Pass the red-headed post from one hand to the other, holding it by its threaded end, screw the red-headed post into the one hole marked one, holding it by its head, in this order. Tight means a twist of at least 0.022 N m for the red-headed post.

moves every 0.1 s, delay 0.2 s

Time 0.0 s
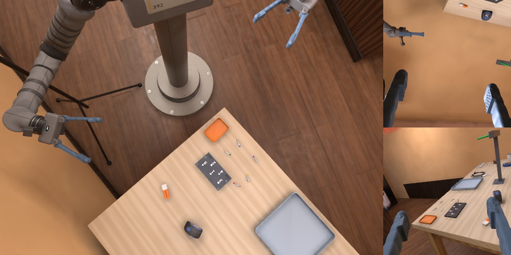C581 R421699268596507473472511405124e363727363 L567682354435507424576501435124e573739447

hold
L498503494
L495507484
L490512470
L486518457
L487517460e505501490
L491511474e515489512
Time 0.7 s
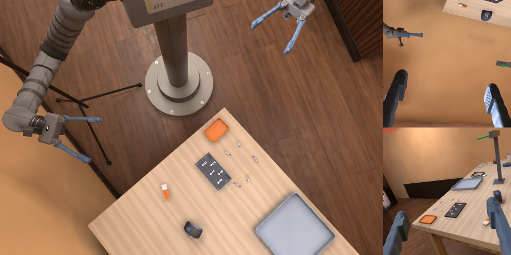C581 R421699268596507473472511405124e363727363 L564686346435507424576501435124e573741443

Le526475533
Le532465544
Le533460544
Le532456541
Le531453537
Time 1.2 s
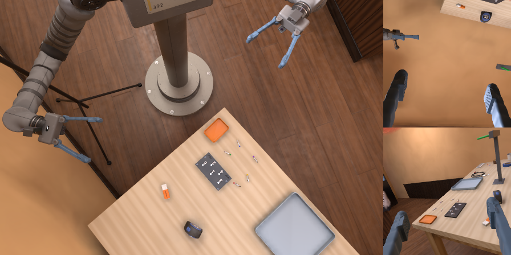C581 R421699268596507473472511405124e363727363 L562689339435507425576501435124e583731454

Le531451532
Le529450527
Le527450523
Le525450518
Le524451514
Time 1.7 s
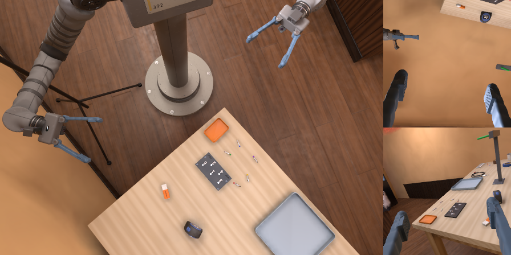C581 R421699268596507473472511405124e363727363 L562689339435507424576501435124e596710468

Le522452510
Le519454507
L498504493500500500460e520464496
L491511474500500500460e528478474
L487517459500500500460e534488455
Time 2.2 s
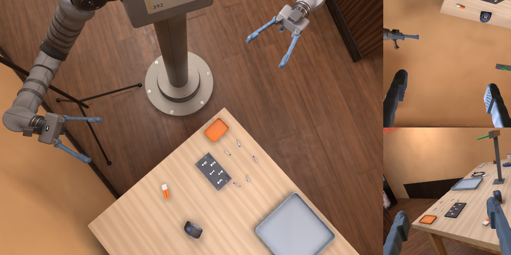C581 R421699268596507473472511405124e363727363 L562689339435507424576501435124e606690472

L485520454500500500460e533493448
L486519457500499500460e527496450
L488518462501498500460e521497455
L490516466503496501460e517495461
L492515470505493501460e514492467
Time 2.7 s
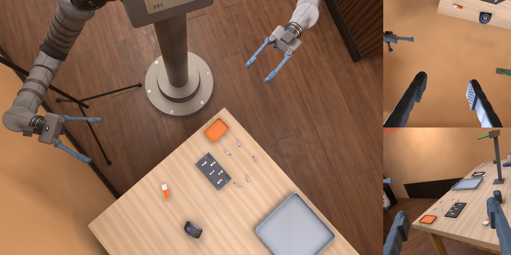C581 R421699268596507473472511405124e363727363 L556696322435507424576502435045e619687452

L493514472506491502472
L493512474506491502500
L494509478506492501500
L495507482505493501500
L496506486505493501500
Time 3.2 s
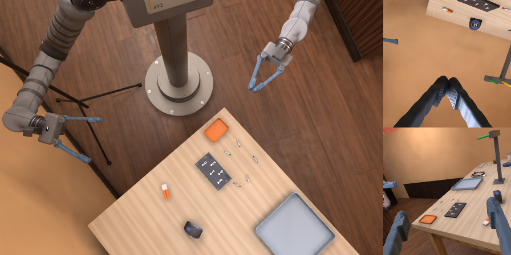C581 R421699268596507473472511405124e363727363 L553702310443511419582508444000e624684438

L497506487505493502500
L498506487505493502500
L499507487505493501500
L498507488505494501500
L496510482506491502500
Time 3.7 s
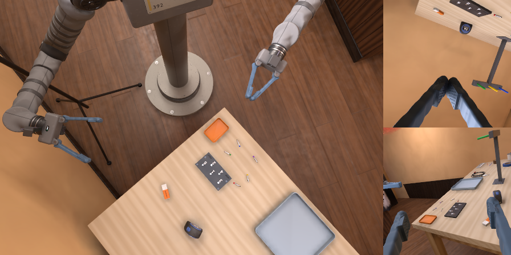C581 R421699268596507473472511405124e363727363 L552704303451515414587514453000e627677429

L493516470511486504500e498514458
L490523458515480505500
L488528451518477505500
L487530450519475505500
L487530450520474505500
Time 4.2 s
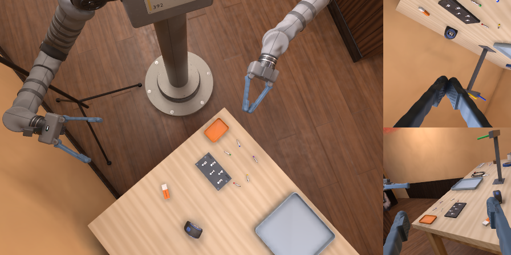C581 R421699268596507473472511405124e363727363 L549711290469527409594525476000e626684409

L487529450520474506500
L488529450519474506500
L489529450519474506500
L489530450519473506500
L490530451519473506500
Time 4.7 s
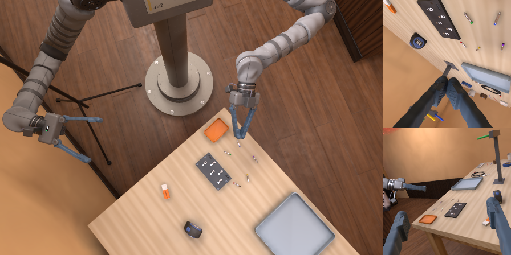C581 R421699268596507473472511405124e363727363 L544724268499551414592534519000e611695375

L490532452519473506500
L492532453518474506500
L493535454518474506500
L495537456518474506500
L498538460517475506500
